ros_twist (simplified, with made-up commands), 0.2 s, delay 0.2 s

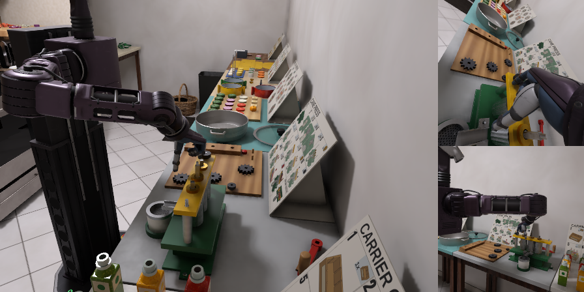R 507 -152 1010, 0 0 -100, 27 96 0, 58, tips 13 -11 103, 12 84 104, 5 36 63, -8 34 55, -18 33 50. Base. Camera 863 -798 1408, -35 83 -43, 92 39 2

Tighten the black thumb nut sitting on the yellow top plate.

twist: {linear: {x: 0.000, y: 0.000, z: 0.035}, angular: {x: 0.00, y: 0.00, z: 0.00}}
gripper: {position: 0.063}
thumb: {thumb_x: 0.000, thumb_y: 0.000, thumb_z: 0.000}
index: {index_x: 0.003, index_y: -0.011, index_z: 0.007}
middle: {middle_x: 0.000, middle_y: 0.000, middle_z: 0.000}
ring: {ring_x: 0.000, ring_y: 0.000, ring_z: 0.000}
little: {little_x: 0.000, little_y: 0.000, little_z: 0.000}
cmd_vel: {linear: {x: 0.000, y: 0.000}, angular: {z: 0.00}}
